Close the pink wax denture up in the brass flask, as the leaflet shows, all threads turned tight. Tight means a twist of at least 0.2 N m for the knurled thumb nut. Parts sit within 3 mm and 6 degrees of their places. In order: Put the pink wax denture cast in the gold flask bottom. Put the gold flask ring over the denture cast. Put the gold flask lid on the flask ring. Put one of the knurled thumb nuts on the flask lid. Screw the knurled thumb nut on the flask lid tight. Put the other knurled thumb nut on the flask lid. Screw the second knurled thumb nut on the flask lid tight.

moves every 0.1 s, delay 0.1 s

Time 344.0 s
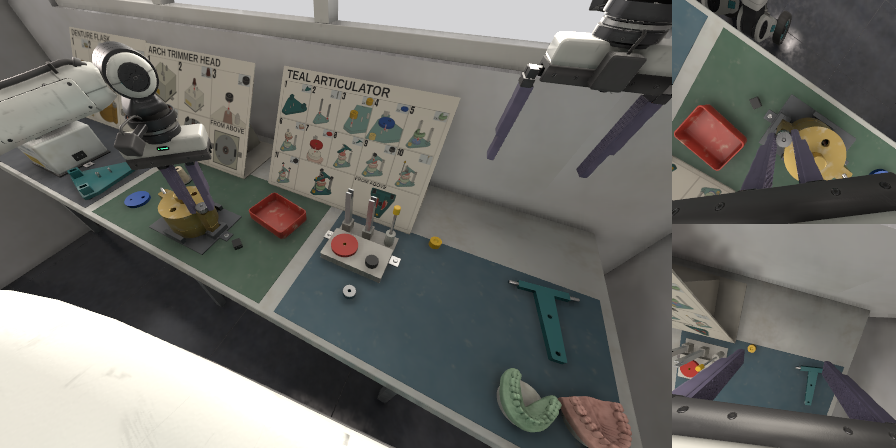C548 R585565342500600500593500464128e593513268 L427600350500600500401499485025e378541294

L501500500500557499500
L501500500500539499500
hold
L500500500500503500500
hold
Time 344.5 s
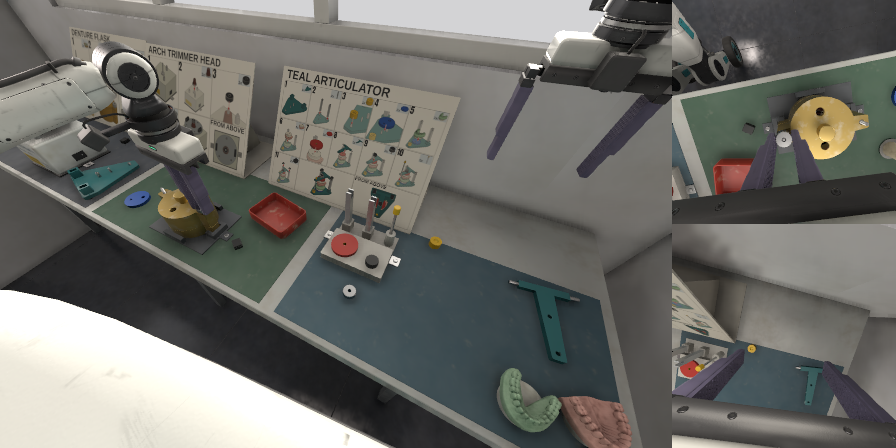C548 R585565342500600500593500464128e593513268 L427600350500600500414500550025e378541294

L500500500500500500510
L500500500500499500508
hold
hold
hold
hold
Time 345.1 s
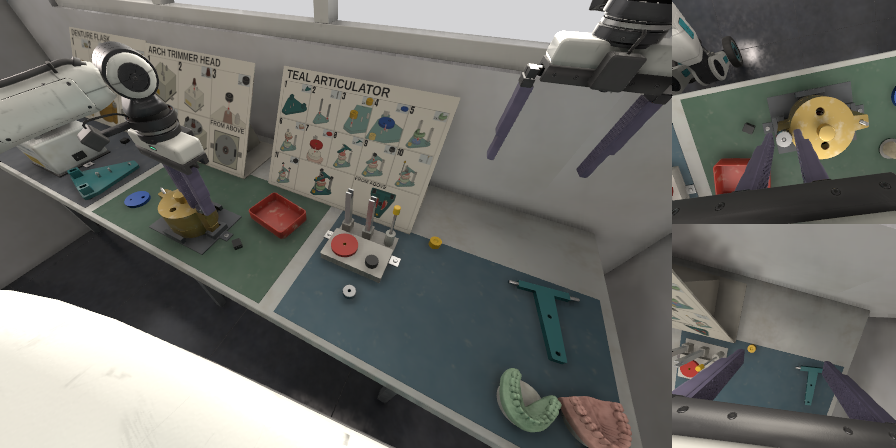C548 R585565342500600500593500464128e593513268 L427600350500600500414500550033e378541294

L500500500500499500500
L500500500500481500500
L500500500500458500500
L500500500500446500500
L500500500500443500500
L500500500500443500500
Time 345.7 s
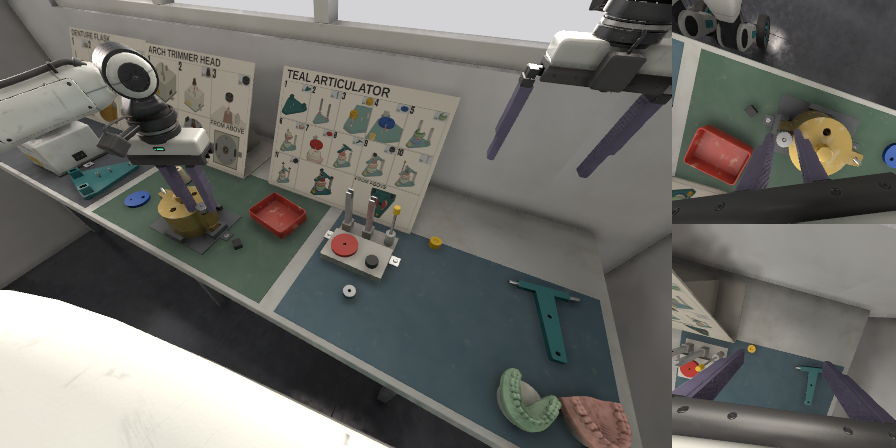C548 R585565342500600500593500464128e593513268 L427600350500600500400500490033e378541294

L500500500500443500500
L500500500500443500500e500498501
L500500500500443500500
L500500500500442500500
L500500499500443500500
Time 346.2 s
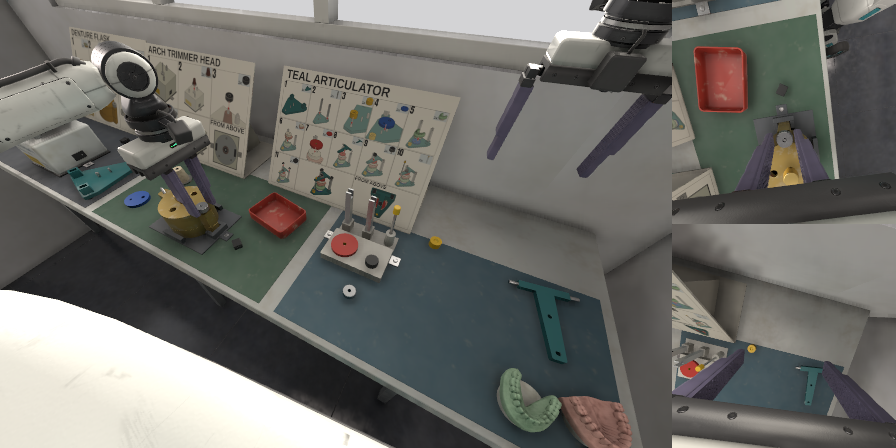C548 R585565342500600500593500464128e593513268 L427600350500600500462500408033e378541294

L500500500500443500500
L500500500500443500500
L500500500499443500500
L500500500499443500500e499496501
L500500500500443500500
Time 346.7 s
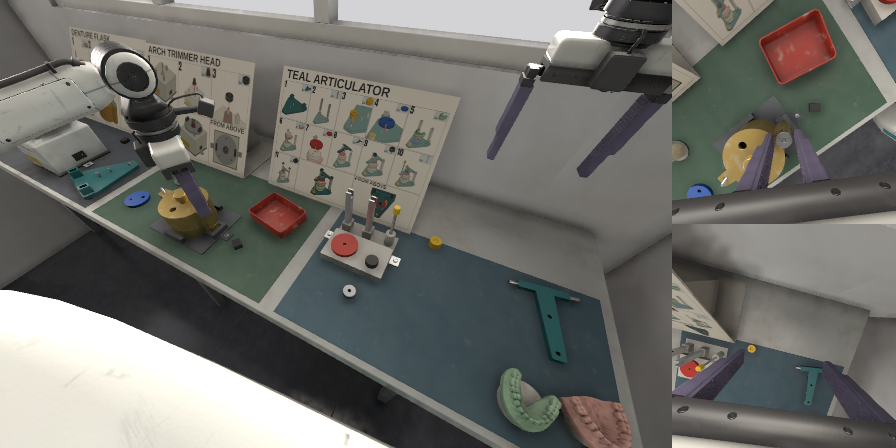C548 R585565342500600500593500464128e593513268 L427600350500600499563499423033e378541294

L500500500500443501500
L500500500500443500500
L500500500500442500500
L499500499500442500500
L500500500500443500500
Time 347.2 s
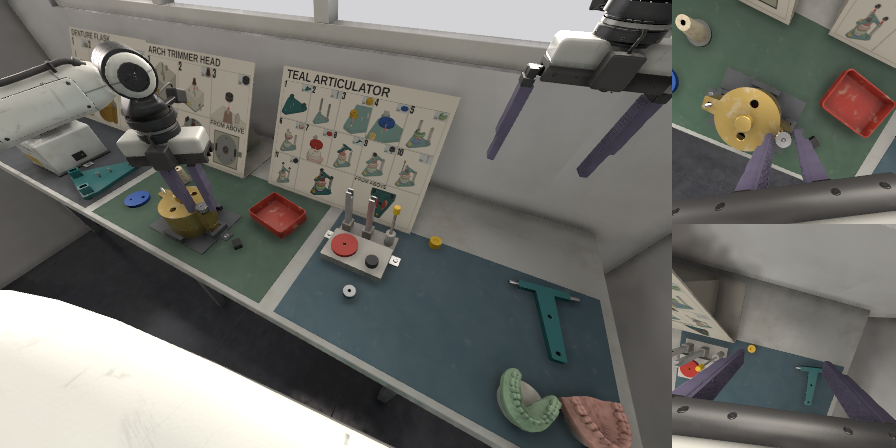C548 R585565342500600500593500464128e593513268 L427600350500600500598500520033e378541294

L500500500500443500500
L500500500500445500500
L500500500500462500500
hold
hold
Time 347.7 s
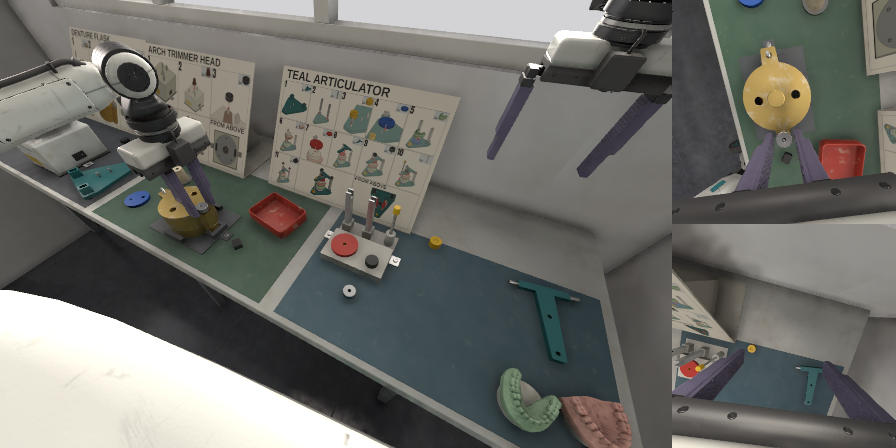C548 R585565342500600500593500464128e593513268 L427600350500600500548500588033e378541294

L500500500500500500500
hold
L500500500500500500467
hold
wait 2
L500500500500502500500
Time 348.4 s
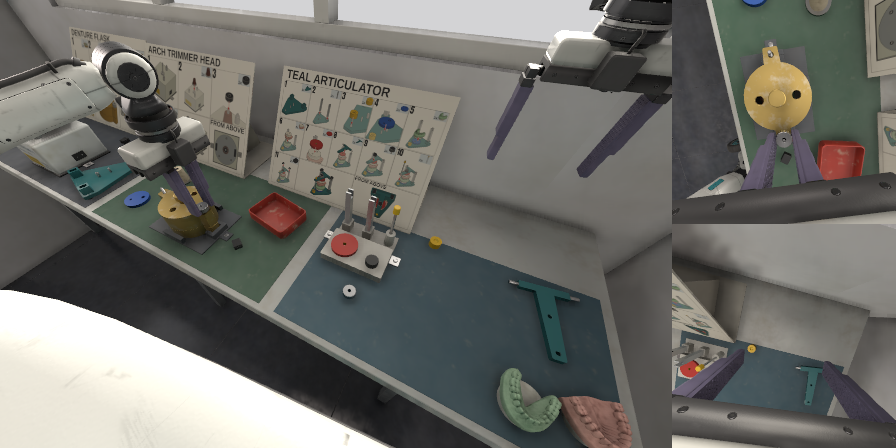C548 R585565342500600500593500464128e593513268 L427600350500600500547500588025e378541294

L500500500500517500500
L500500500500536500500
L500500500500547499500
L500500500500550499500
L500500500500550500500
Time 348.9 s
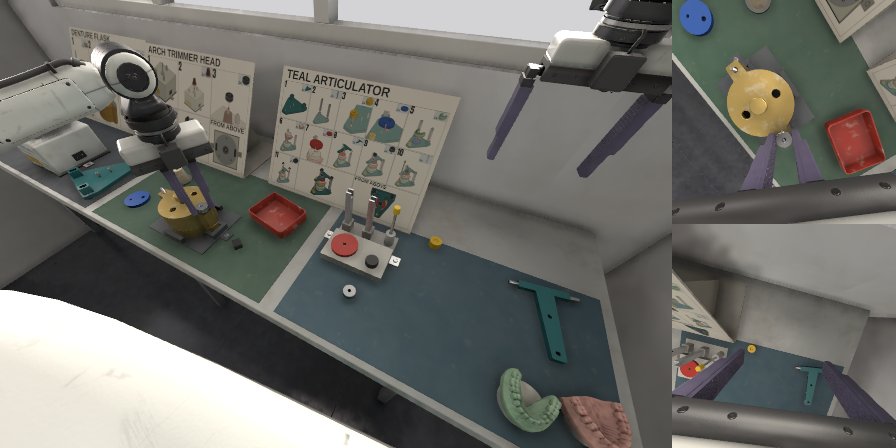C548 R585565342500600500593500464128e593513268 L427600350500600500586500550025e378541294

L500500500500549500500e499497500
L500500500500549500500
L500500500500550500500
L500500500500550500500
L501500500500549500500
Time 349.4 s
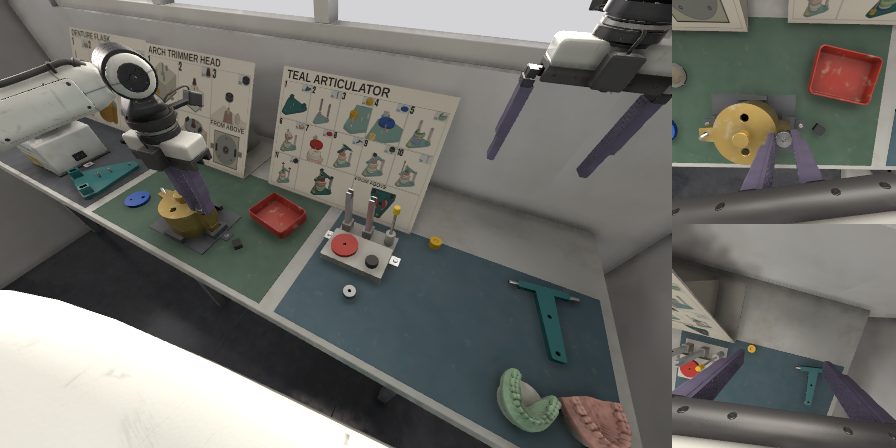C548 R585565342500600500593500464128e593513268 L427600350500600500592500460025e378541294

L501500500500549500500
L501500500500550500500
L501500500500547500500
L501500500500544499500
L501500500500542499500
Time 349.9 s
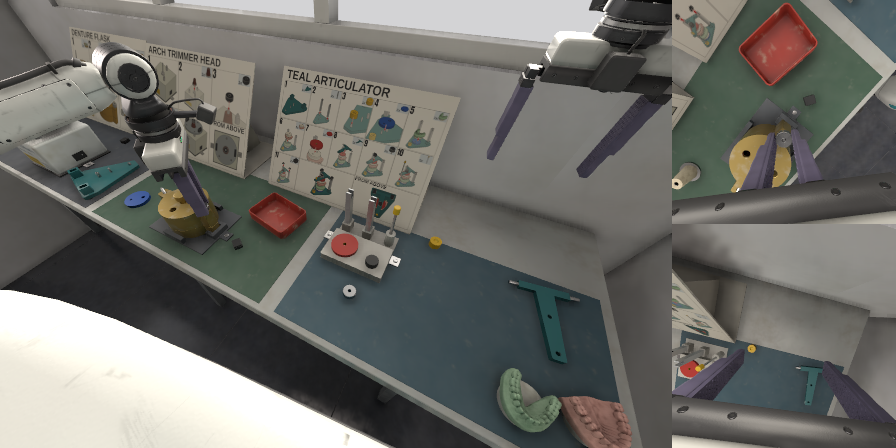C548 R585565342500600500593500464128e593513268 L427600350500600500526500403025e378541294

L501500500500542500500
L501500500500542500500
L501500500500542500500e500498501
L500500500500542500500
L500500500500542499500
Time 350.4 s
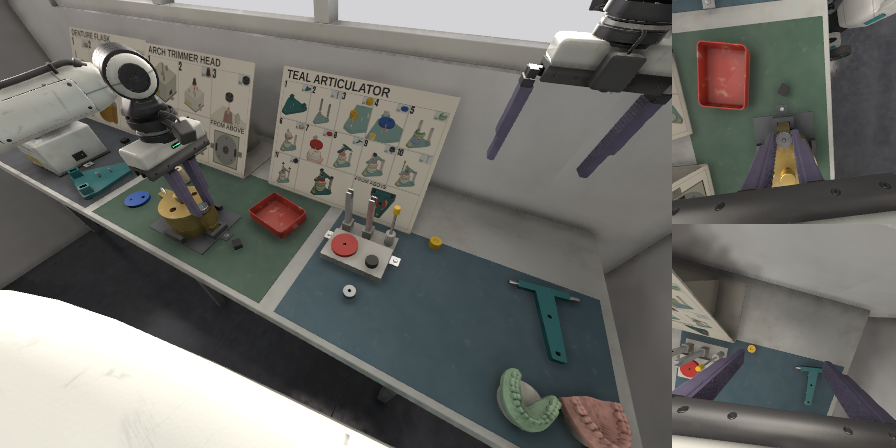C548 R585565342500600500593500464128e593513268 L427600350500600500451500413026e378541294

L500500501500543499500
L500500501500542500500
L500500501500542500500
L501500500500543500500
L501500500500542500500
